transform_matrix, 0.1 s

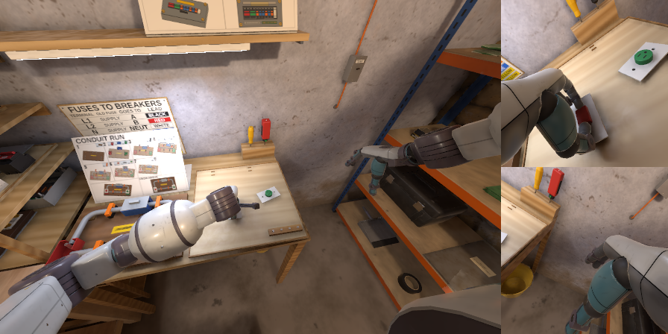R 500 -480 1061, 0 0 -100, 100 0 0, 119, tips 21 -14 152, 30 130 154, 6 130 155. L 535 11 883, 0 0 -100, -100 -1 0, 16, tips 24 -32 133, 26 -83 135, 9 -54 80. Base. Head -8 45. Camera 138 -11 1528, 70 -10 -71, -14 -99 0
right matrix: 0.000 1.000 0.000 0.500 1.000 0.000 0.000 -0.480 0.000 0.000 -1.000 1.061; gripper: 0.119; thumb: 0.021 -0.014 0.152; index: 0.030 0.130 0.154; middle: 0.006 0.130 0.155
left matrix: 0.012 -1.000 0.000 0.535 -1.000 -0.012 0.003 0.011 -0.003 0.000 -1.000 0.883; gripper: 0.016; thumb: 0.024 -0.032 0.133; index: 0.026 -0.083 0.135; middle: 0.009 -0.054 0.080
base: 0.000 0.000 0.000
head: -0.136 0.784

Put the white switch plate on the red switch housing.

right matrix: 0.000 1.000 0.000 0.500 1.000 0.000 0.000 -0.480 0.000 0.000 -1.000 1.062
left matrix: 0.012 -1.000 0.001 0.534 -1.000 -0.012 0.002 0.021 -0.002 -0.001 -1.000 0.915; gripper: 0.001; thumb: 0.025 -0.045 0.128; index: 0.028 -0.070 0.130; middle: 0.009 -0.056 0.079
